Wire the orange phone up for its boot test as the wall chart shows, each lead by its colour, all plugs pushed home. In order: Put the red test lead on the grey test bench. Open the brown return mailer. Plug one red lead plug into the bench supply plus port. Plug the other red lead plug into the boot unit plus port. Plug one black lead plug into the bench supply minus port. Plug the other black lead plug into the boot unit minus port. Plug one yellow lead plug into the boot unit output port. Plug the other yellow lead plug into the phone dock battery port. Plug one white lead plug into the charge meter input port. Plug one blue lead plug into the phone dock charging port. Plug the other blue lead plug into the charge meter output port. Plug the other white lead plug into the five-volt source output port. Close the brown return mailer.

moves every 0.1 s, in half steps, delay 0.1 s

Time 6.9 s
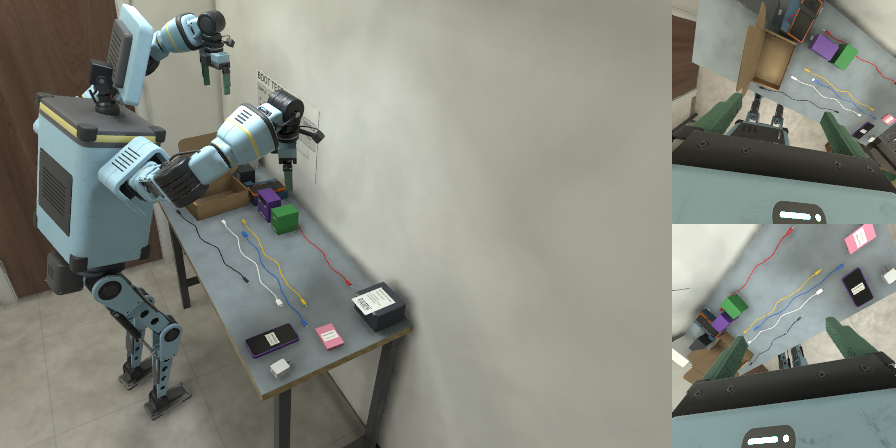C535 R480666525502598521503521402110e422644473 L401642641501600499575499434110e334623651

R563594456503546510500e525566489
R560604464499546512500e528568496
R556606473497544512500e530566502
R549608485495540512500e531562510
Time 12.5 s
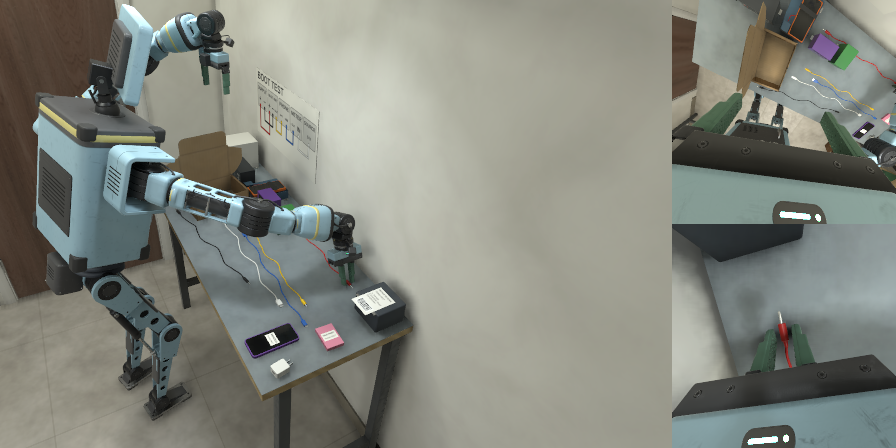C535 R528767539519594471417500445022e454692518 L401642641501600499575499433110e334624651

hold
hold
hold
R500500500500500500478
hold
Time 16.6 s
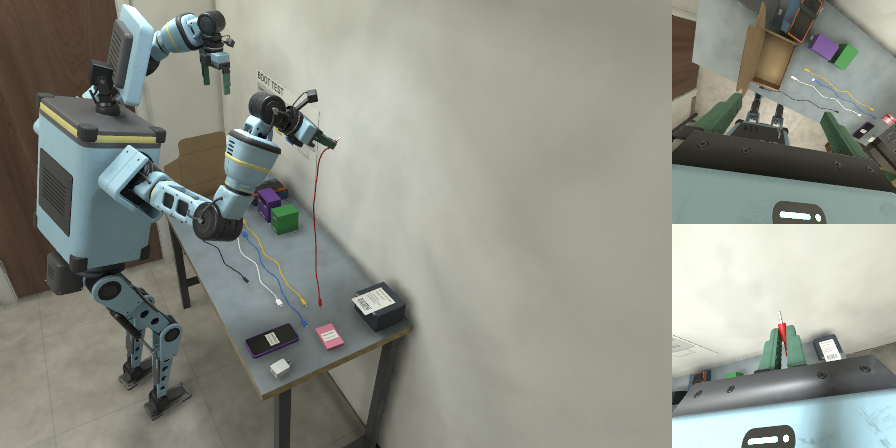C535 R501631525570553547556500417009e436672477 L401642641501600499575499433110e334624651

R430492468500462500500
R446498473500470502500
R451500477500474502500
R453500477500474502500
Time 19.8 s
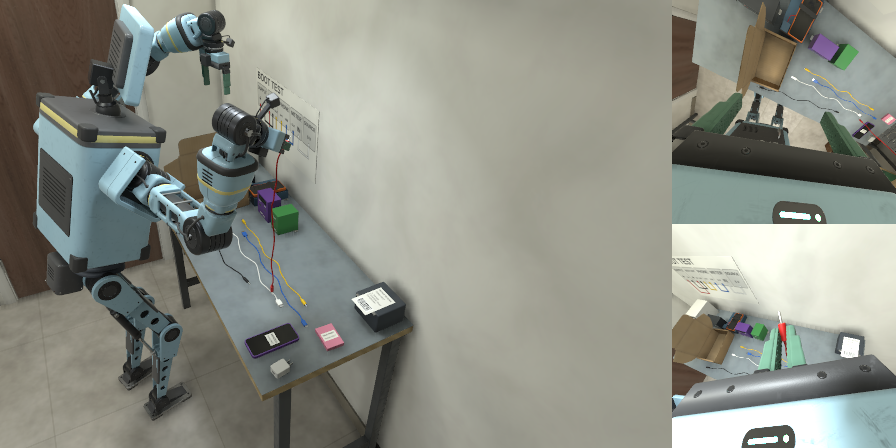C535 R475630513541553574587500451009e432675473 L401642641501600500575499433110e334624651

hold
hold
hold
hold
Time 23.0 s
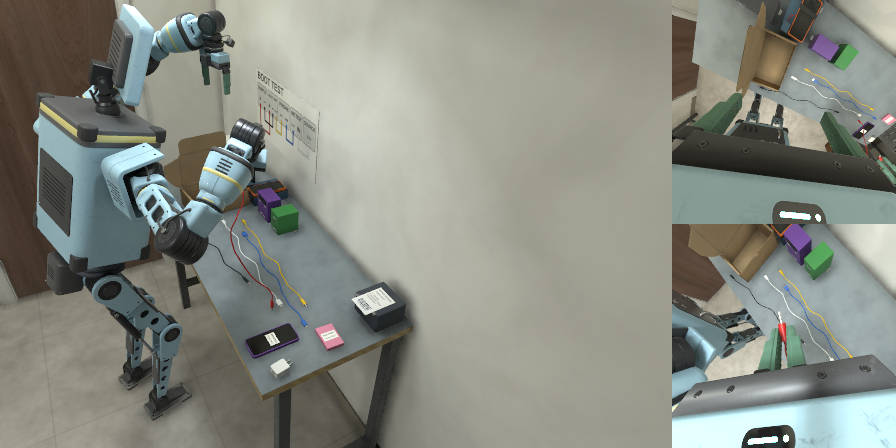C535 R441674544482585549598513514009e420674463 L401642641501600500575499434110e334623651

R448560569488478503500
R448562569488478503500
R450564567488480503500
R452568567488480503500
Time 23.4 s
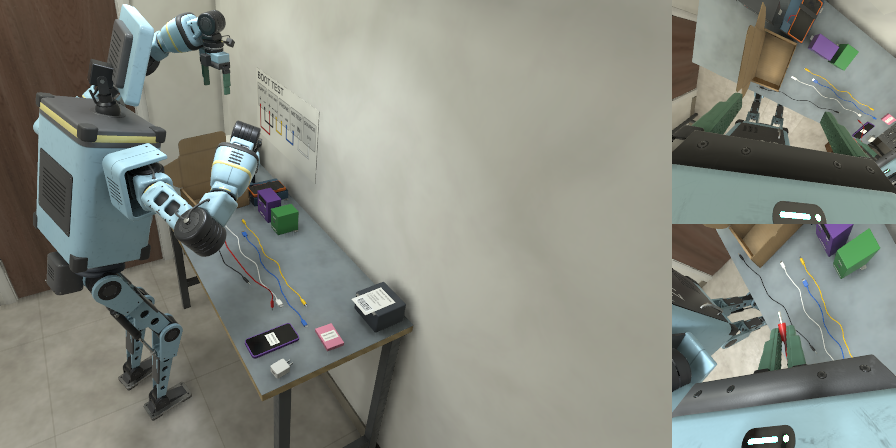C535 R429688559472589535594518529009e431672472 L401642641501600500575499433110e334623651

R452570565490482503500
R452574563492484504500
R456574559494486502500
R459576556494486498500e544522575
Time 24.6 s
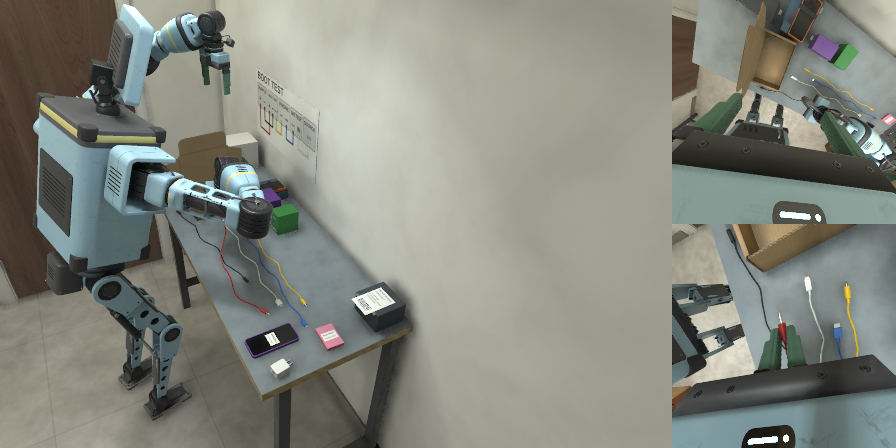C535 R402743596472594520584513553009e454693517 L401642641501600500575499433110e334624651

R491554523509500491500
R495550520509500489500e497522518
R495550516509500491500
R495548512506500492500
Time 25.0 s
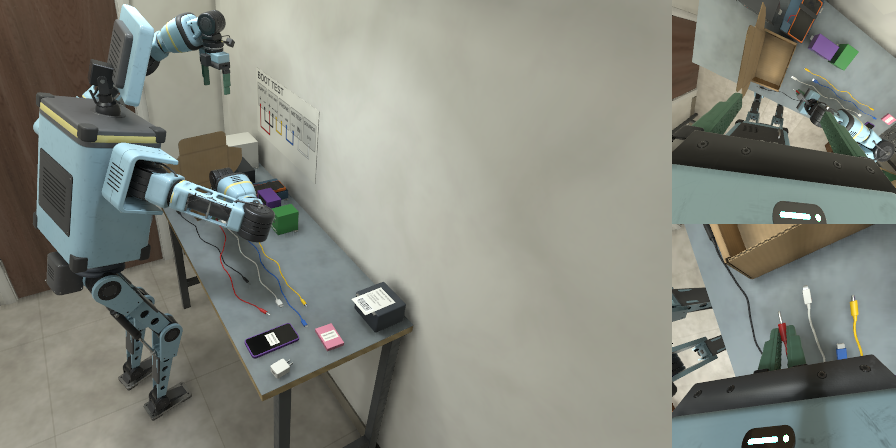C535 R400756601478594526584504555009e453699522 L401641641501600500575499433110e334623651

R496542508504500494500
R498528506
R500514502
hold
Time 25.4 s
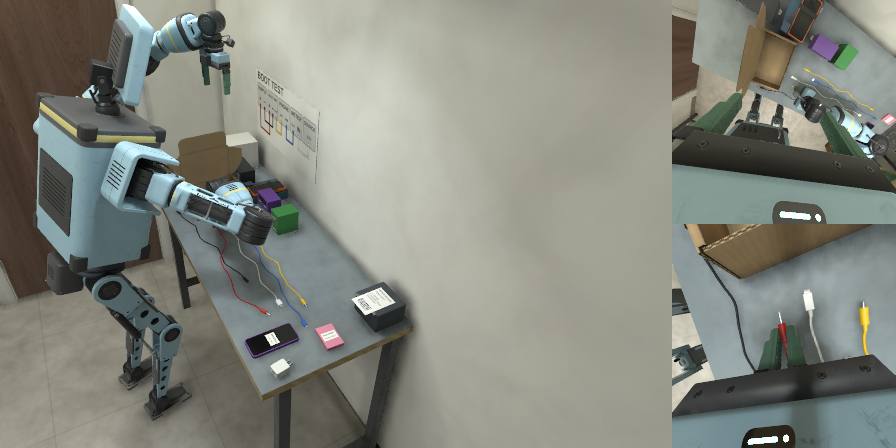C535 R399763603481594529584500555009e452703523 L401642641501600500575499434110e334623651

hold
R500500500
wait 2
R500504500
R500508500
R500510500
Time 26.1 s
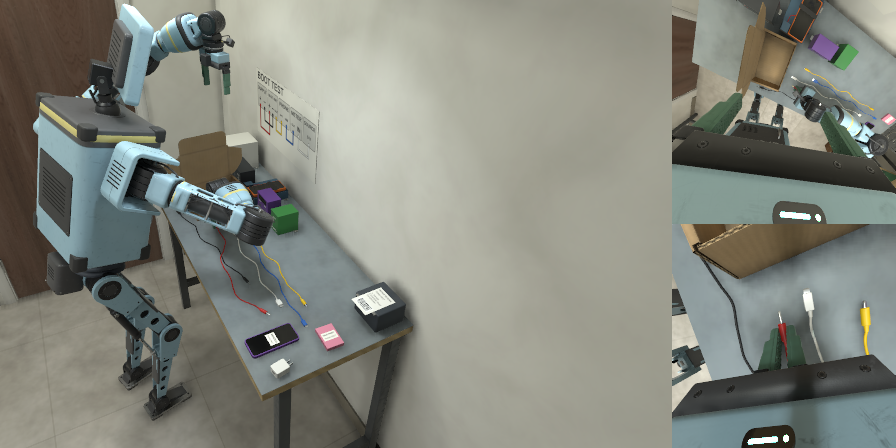C535 R399764603481594529584500555009e452704523 L401642641501600500575499433110e334623651

R500512500
R500512500
R500510498
R500508498
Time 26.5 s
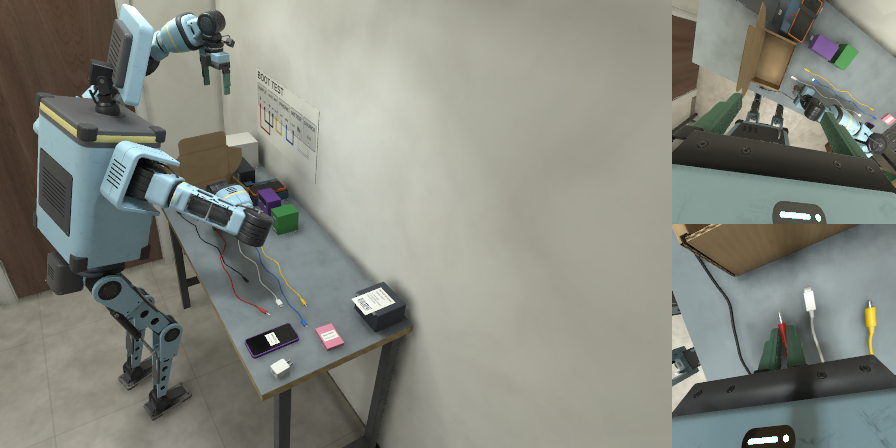C535 R399767603481594529584500555009e451705523 L401642641501600500575499434110e334623651

R500508500
R500500500
hold
hold
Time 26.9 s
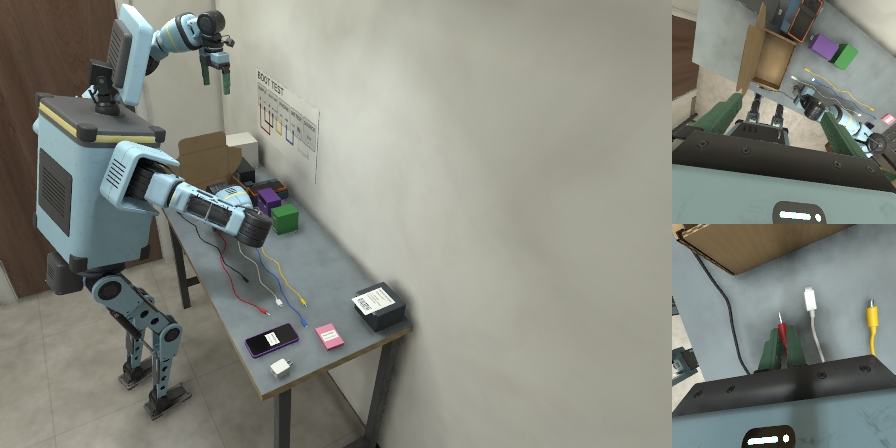C535 R399767602481594529584500555009e451705522 L401642641501600500575499433110e334623651

hold
hold
hold
R500500500500500500517
hold
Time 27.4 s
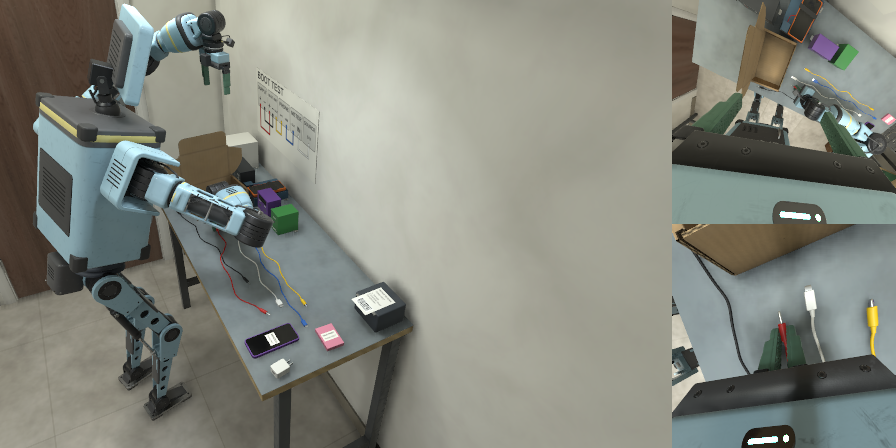C535 R399767602481594529584500555009e451705523 L401642641501600500575499434110e334623651

hold
hold
hold
hold
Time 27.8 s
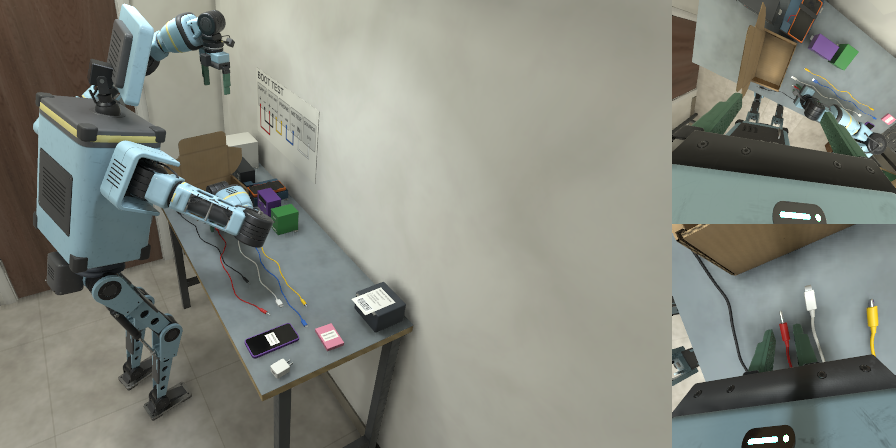C535 R399767602481594529584500555026e451705523 L401642641501600500575499433110e334623651

hold
R500464504500506500519
R502428508500516500500
R503416516500530498500
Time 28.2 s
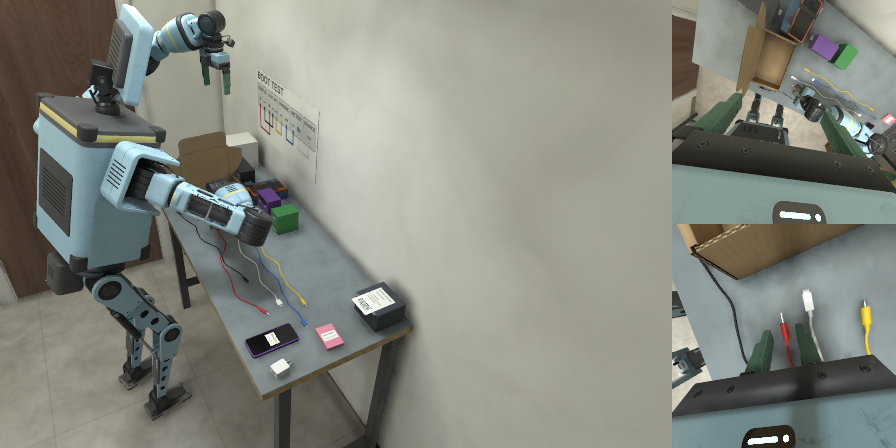C535 R399759603483594530587500550045e452702523 L401642641501600500575499433110e334623651

R503420522498544498500
R504432526496550500500
R506446526496550500500
R504458530498552500500e502490560
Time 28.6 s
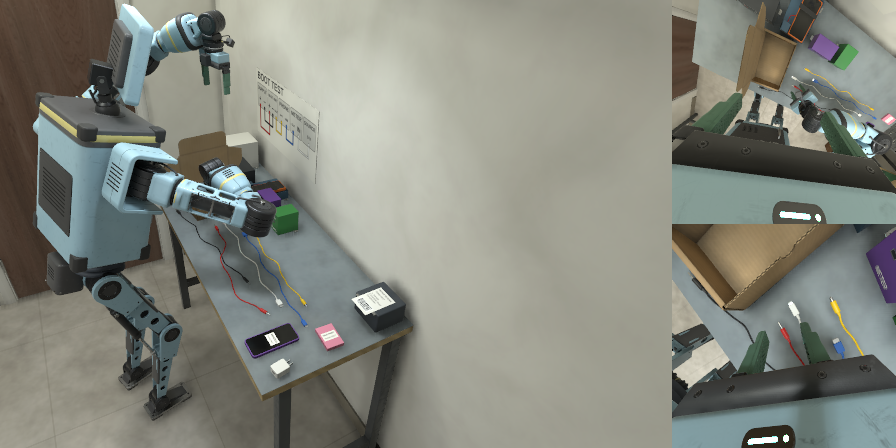C535 R400744608495595531599500516045e454700533 L401642641501600500575499434110e334623651

R504466534498552500500
R506474540498552500500
R505482544498552500500
R505490548496552502500
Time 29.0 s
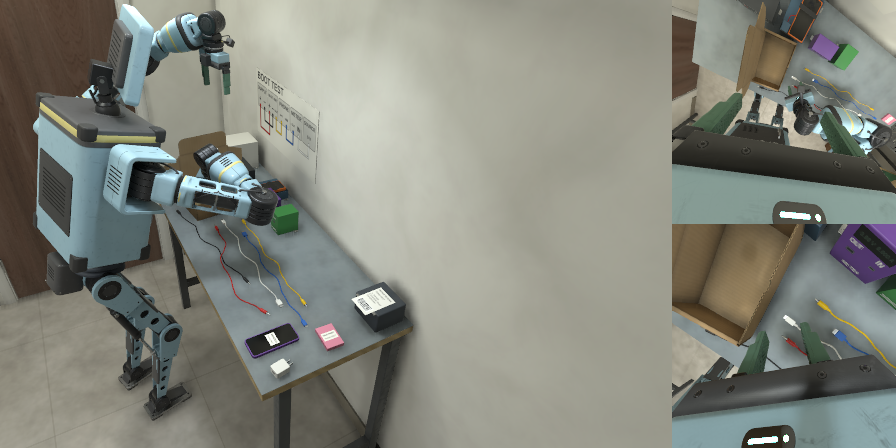C535 R401738617507595529597500477045e452699548 L401642641501600500575499433110e334623651

R505494552496552502500
R503492552498552502500
R503488548498550502500e482482563
R503490546498550500500e486458559
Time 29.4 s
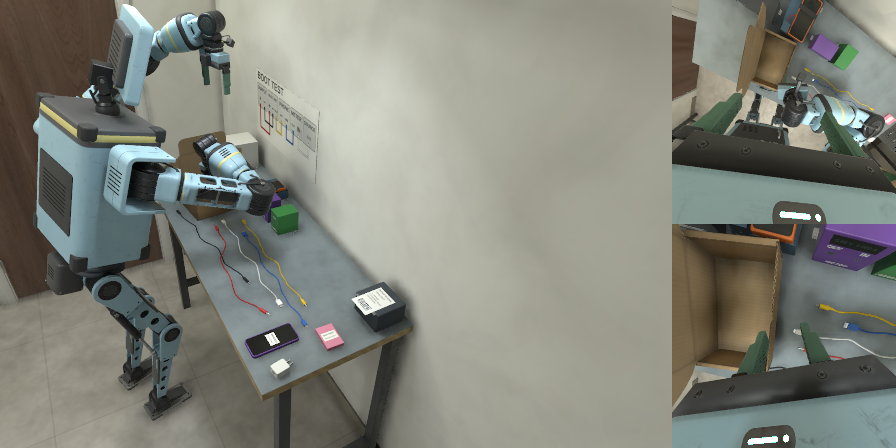C535 R402736628516596522581500441045e448699563 L401642641501600500575499434110e334623651

R503496542500548500500e489454551
R502522528500532502500e490484529
R501544512500516502500e493514510
R502534502
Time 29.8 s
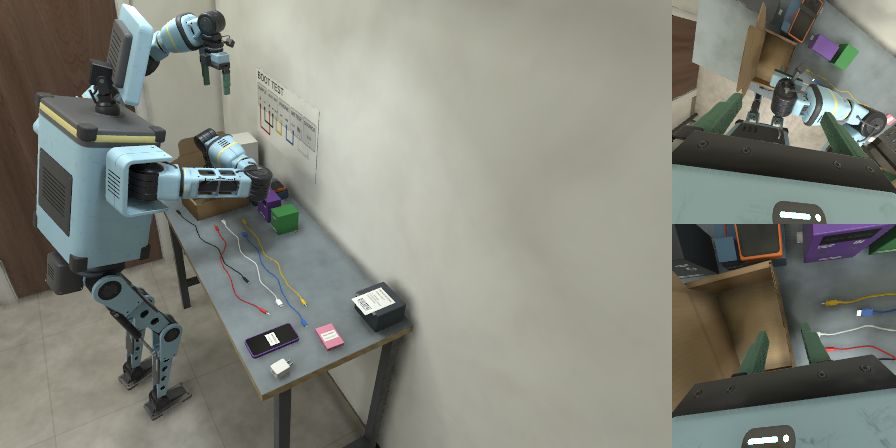C535 R403740634520597516563500423045e446695570 L401642641501600500575499434110e334623651

R500512500
hold
hold
hold
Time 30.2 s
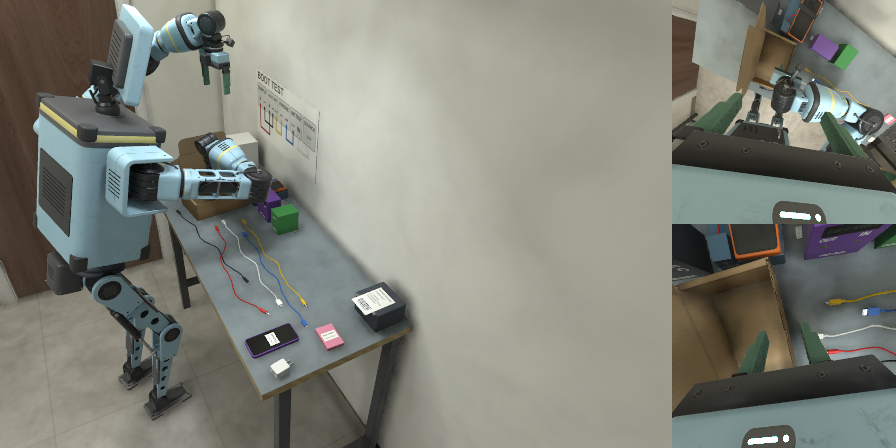C535 R403742634520597517563500423045e446696570 L401642641501600500575499433110e334623651

hold
hold
R504524504
R507550510
R506562508498500500500
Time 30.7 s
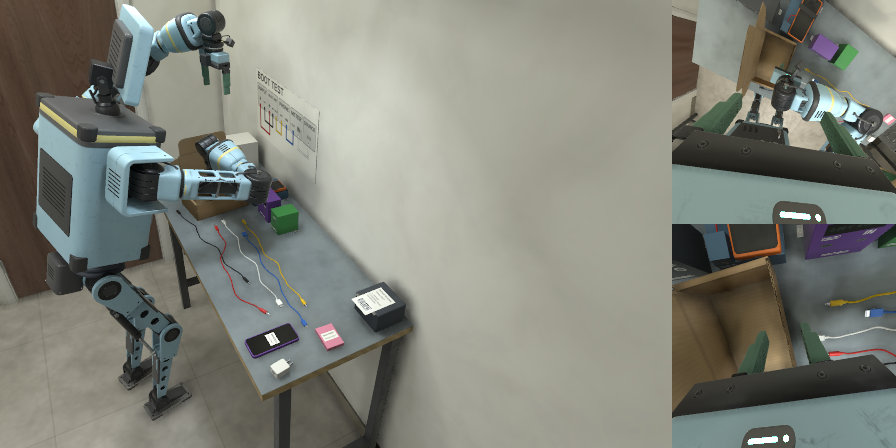C535 R403747636520597517563500422045e445698570 L401642641501600500575499433110e334624651

R504560502
R500558500
R500550498
R500528500
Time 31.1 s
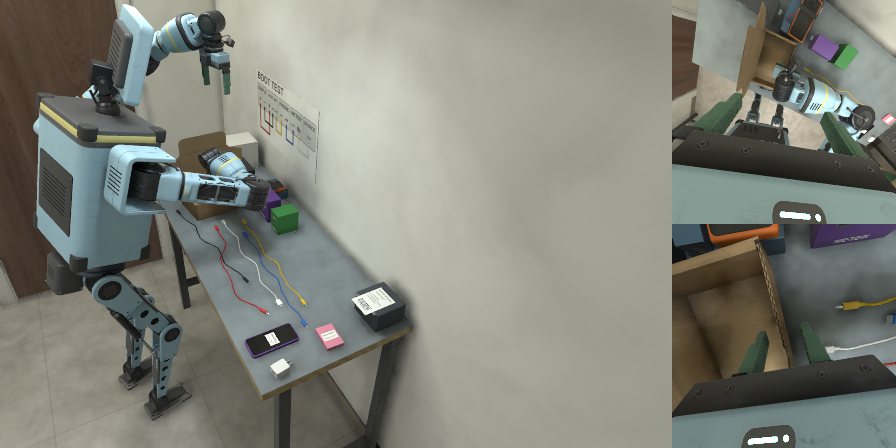C535 R404760636520597516563500423045e443705569 L401642641501600500575499433110e334623651

hold
hold
hold
R500500500500498500460
R500500500500498500460
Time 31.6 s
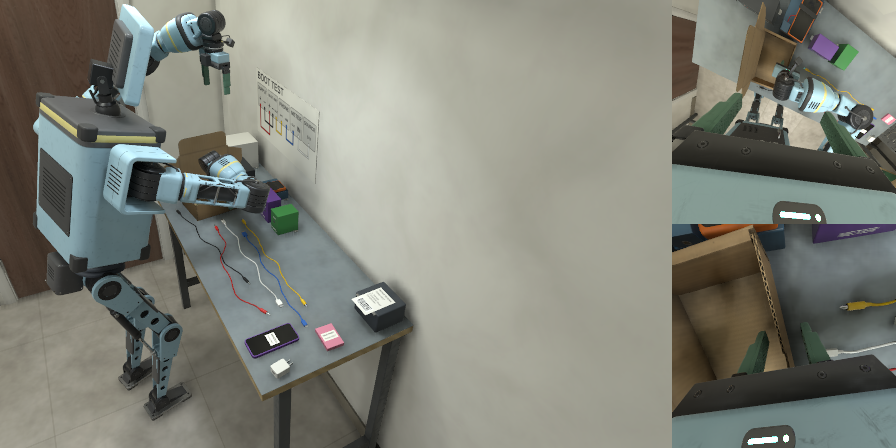C535 R404761636520597516564500423038e443705568 L401642641501600500575499433110e334623651

R500500500500500500462
hold
hold
hold
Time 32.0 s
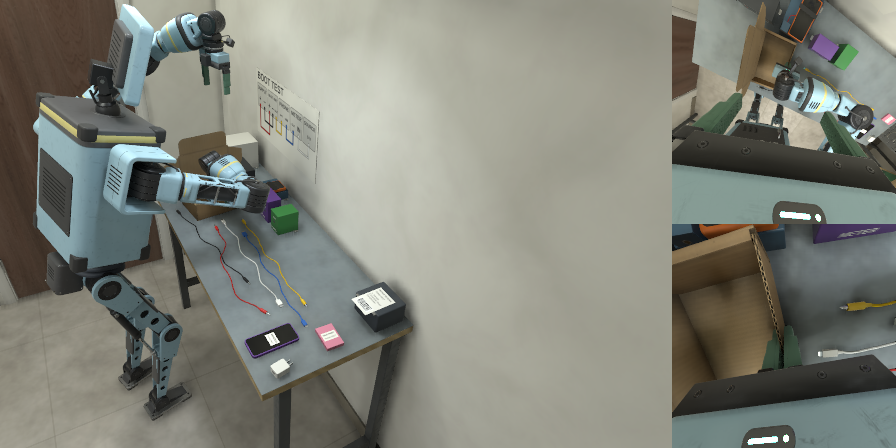C535 R404761636520597516564500423002e443705568 L401642641501600500575499433110e334623651

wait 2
R494462494500502500500e506476504
R491422489500504500500
R497400484500508500500
R506400474500514500500e516450497
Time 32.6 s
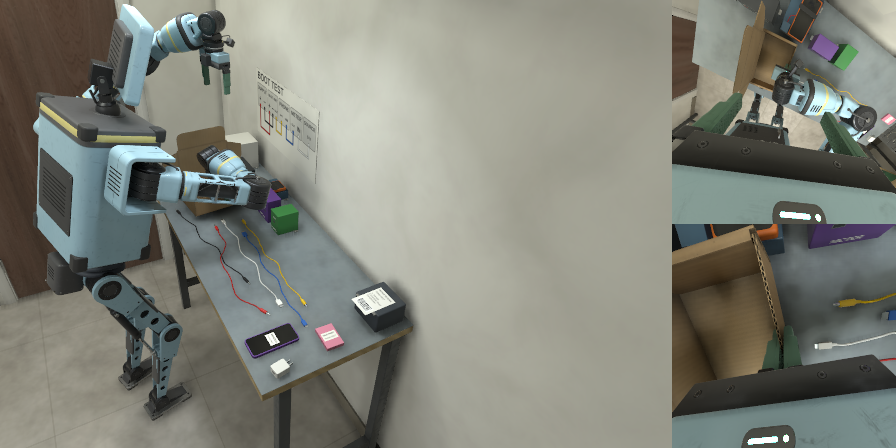C535 R403752635520597516563500422002e444701569 L401641641501600500575499433110e334623651

R520400467502522500500e525422485
R537408456500532500500e532402470
R556428441500540502500e533420444
R568450430500544502500e533436422
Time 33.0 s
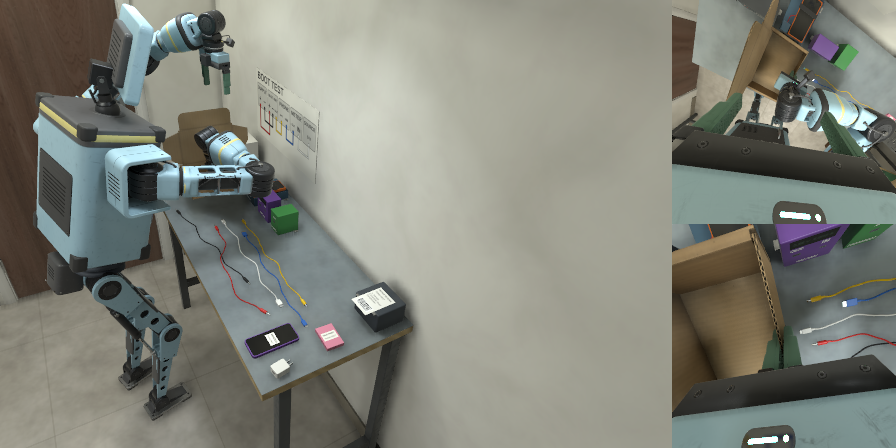C535 R409729626523596512546500411002e451682562 L401642641501600499575499433110e334623651

R577474425500544500500e528460410
R581488423500544500500e522484401
R583498421500544500500e516498399
R581502421500542500500e510500398
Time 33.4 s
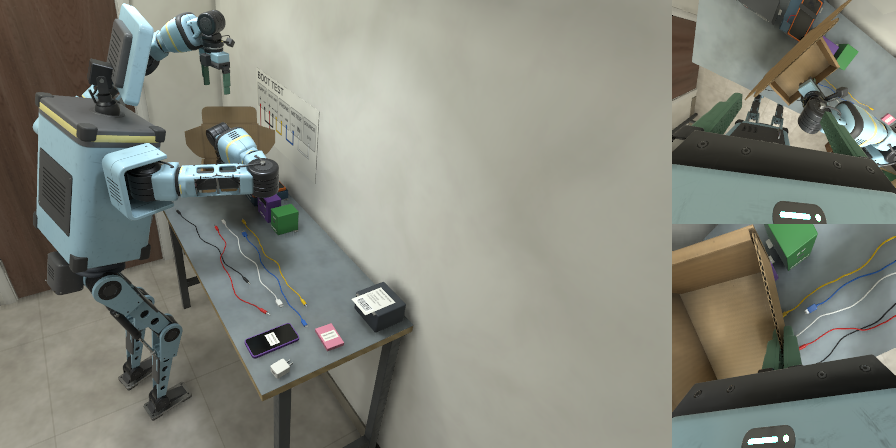C535 R425724609525597504514501401002e456676541 L401642641501600500575499433110e334623651

R581502421500542500500
R581500421500542500500
R581500421498542500500
R581500423498542498500
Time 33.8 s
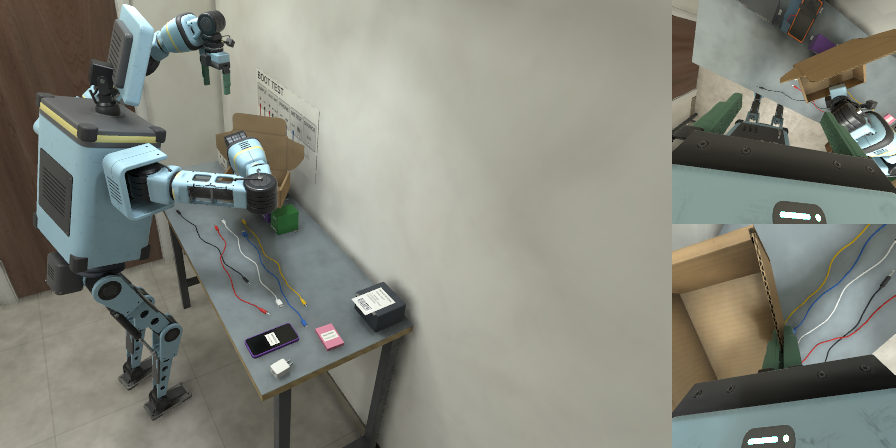C535 R443725592525597496482500402002e456677519 L401642641501600500575499433110e334623651

R581500423500542498500
R579502423500542500500
R579502423500542500500
R581504427500544498500e479494445
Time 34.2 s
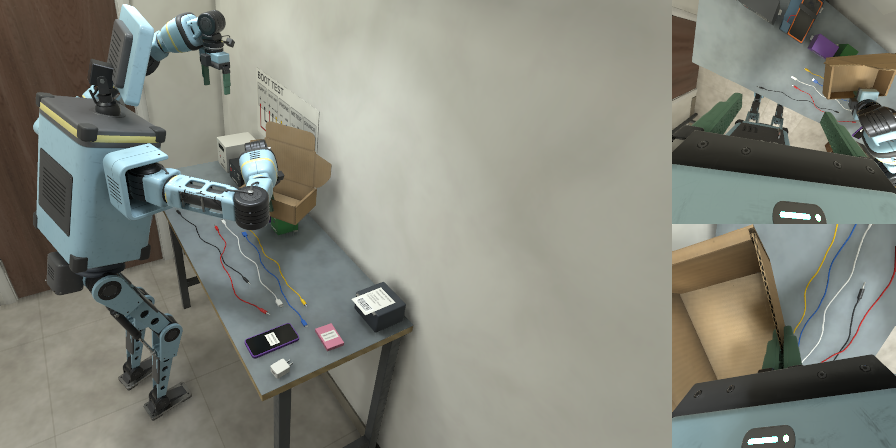C535 R461725575522597487451500413002e452678503 L401642641501600500575499433110e334623651

R584508437500548498500e486494465
R583518453500548498500
R568548474500542498500
R548578495500532498500
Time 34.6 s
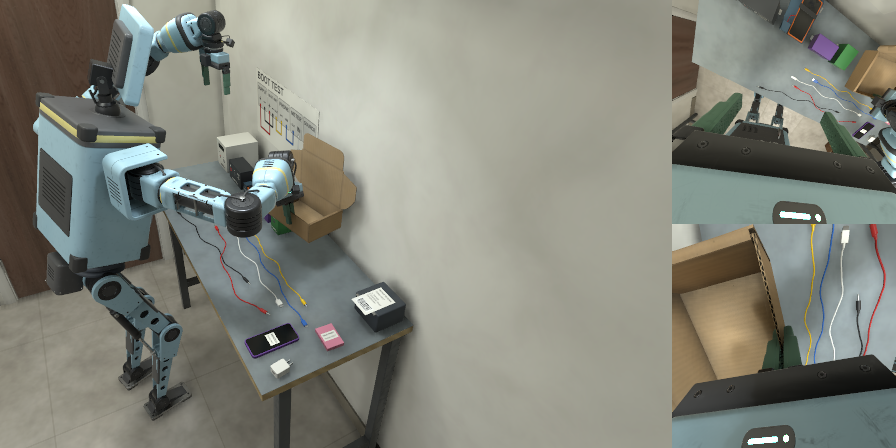C535 R477728564517597481426500432002e450677499 L401642641501600499575499434110e334624651

R526598502498518498500
R510604503500506498500
R502590502
R500570502
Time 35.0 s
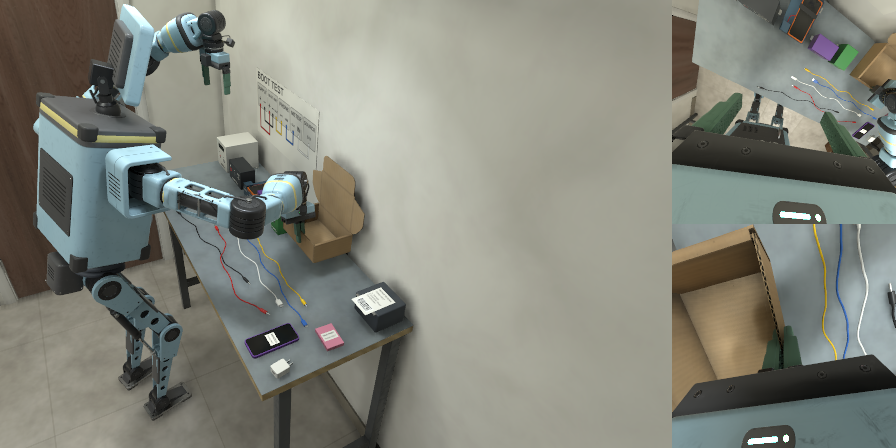C535 R484750563514597478416500446002e451684503 L401642641501600500575499433110e334624651

R498540502
hold
R498500502
hold
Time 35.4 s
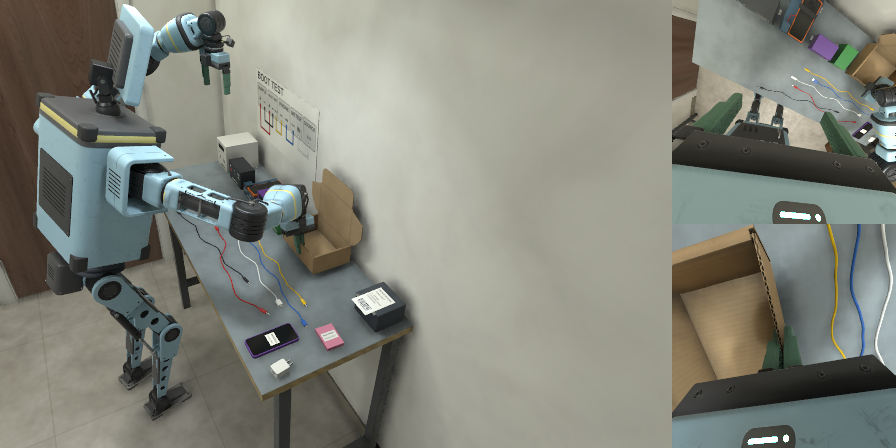C535 R484757563514597479416500445002e451685504 L401642641501600500575499433110e334623651

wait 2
R500502500
R500506500
R500508500
R500510500
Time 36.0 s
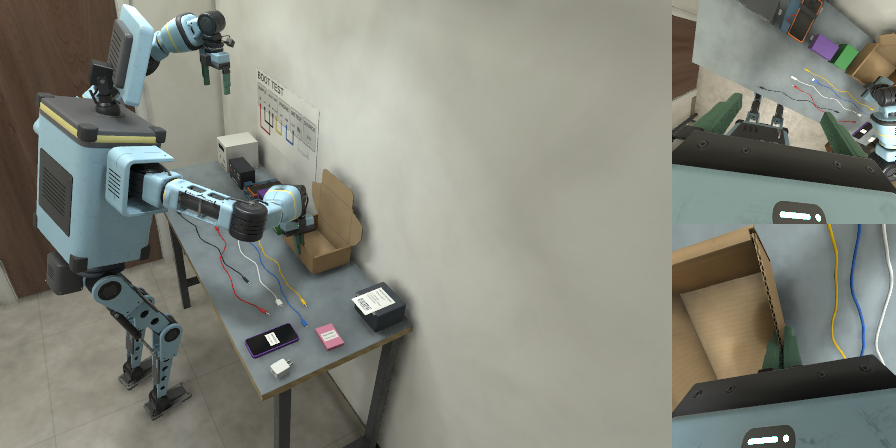C535 R484758563514597479416500445002e452685504 L401642641501600500575499433110e334624651

R500510500
R500508500
R500508500500502498500
R500510500
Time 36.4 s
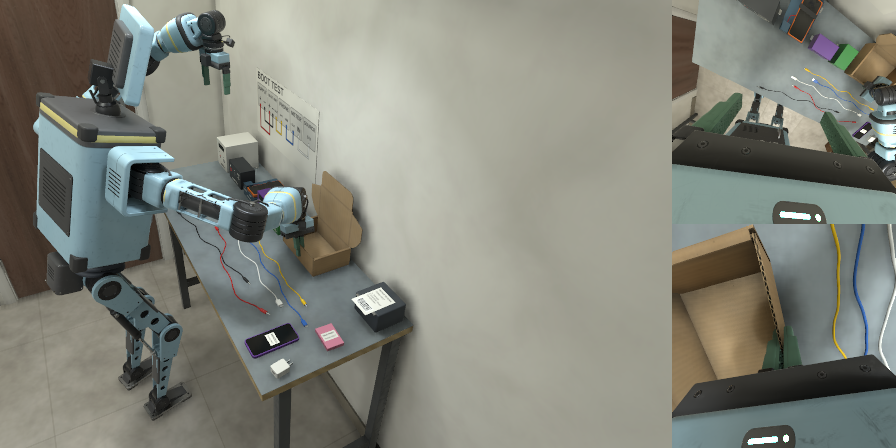C535 R484760563514597479416500445002e452686504 L401642641501600500575499433110e334623651

R500510500500500500500
R498508500
R500498500
hold
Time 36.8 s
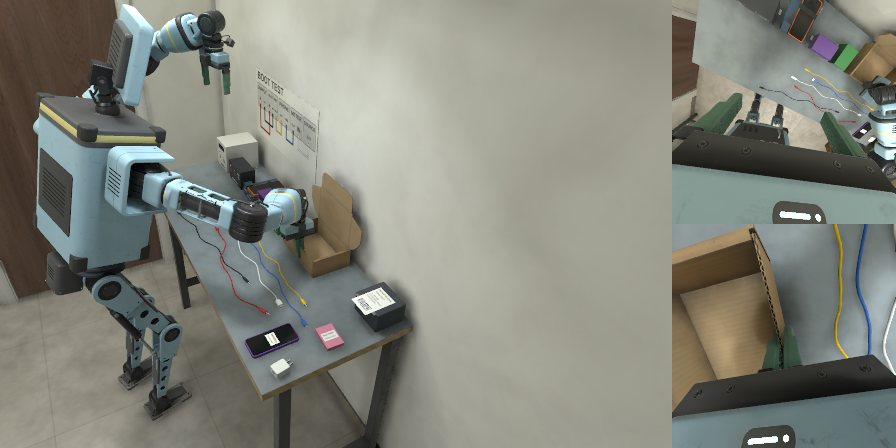C535 R484761563514597479416501446002e452686504 L401642640501600500575499433110e334624651

hold
hold
hold
hold
R500500500500500500534
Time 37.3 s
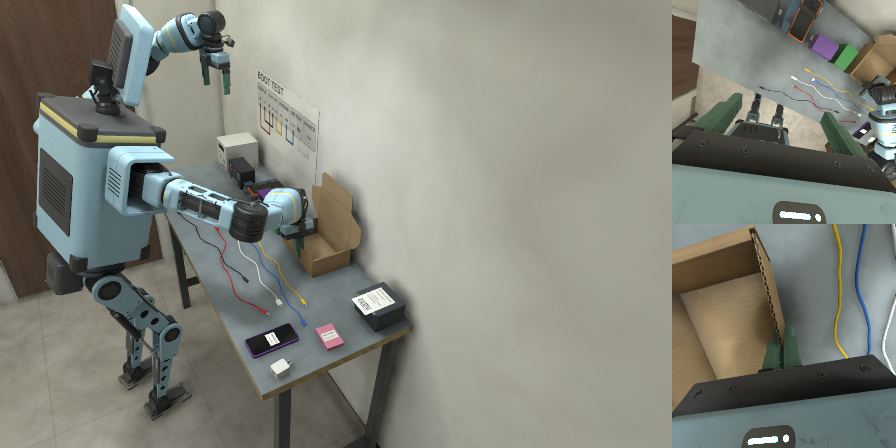C535 R484761563514597479416500446002e452686505 L401642641501600500575499434110e334624651

hold
hold
hold
hold
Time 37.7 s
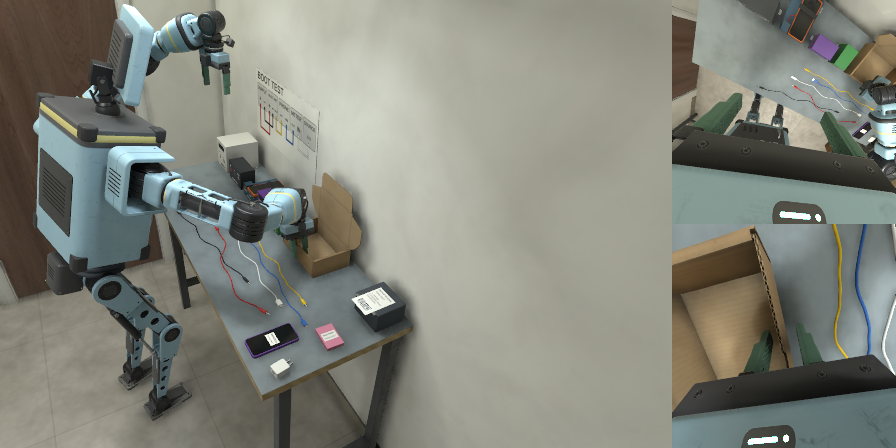C535 R484761563514597479416500446036e452686505 L401642641501600500575499433110e334623651

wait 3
R500490500
R500472500
R500452500
R498440500
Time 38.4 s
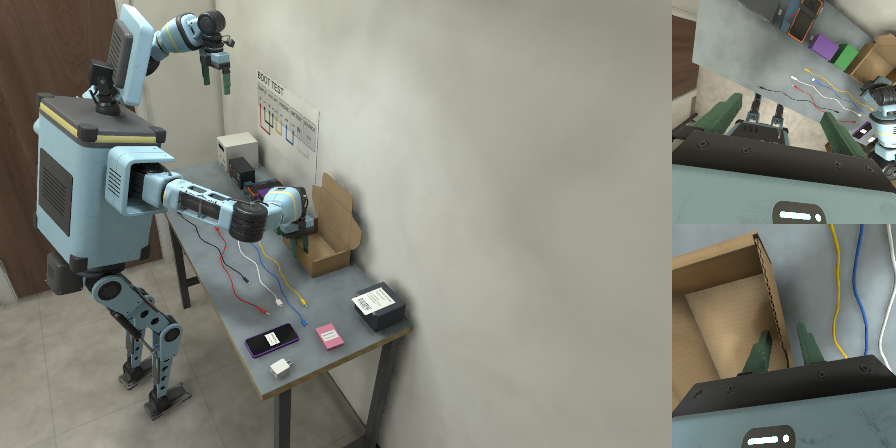C535 R484758563514597479416500446036e451686504 L401642641501600500575499433110e334624651

R500436500
R500440500
R500456502
R500480500
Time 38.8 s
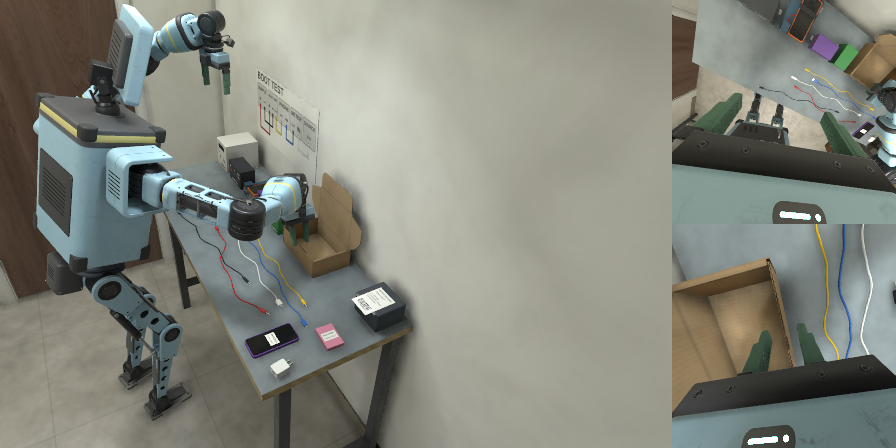C535 R484743563514597479416501446036e451682502 L401642641501600500575499433110e334623651

hold
R500500500
hold
hold
B499499499
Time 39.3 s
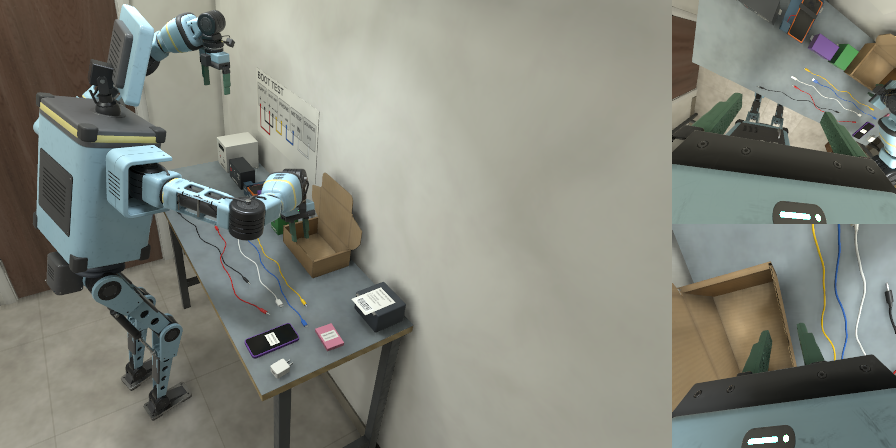C535 R484742563514597478416500446036e451682502 L401642641501600500575499433110e334624651

B498495496
B496490492
B494484488
B491479485
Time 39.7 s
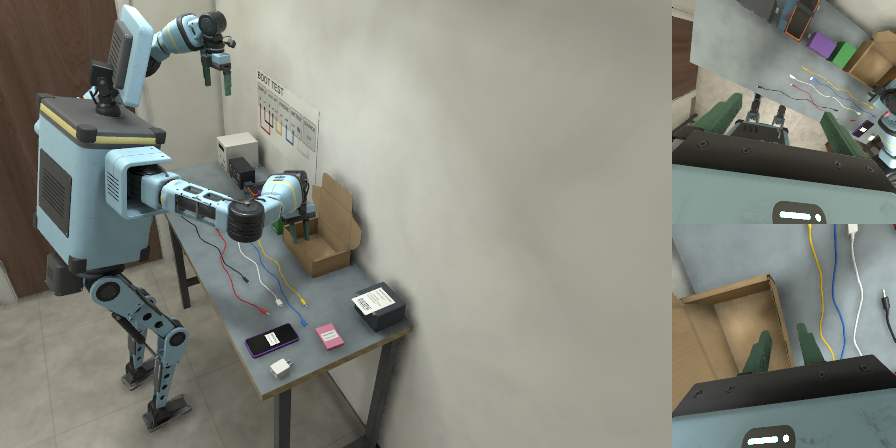C535 R485742558514597478415500447036e451682498 L403642637501600499574499432110e336623649

B489474482
B488471478
B487469476
B486467475
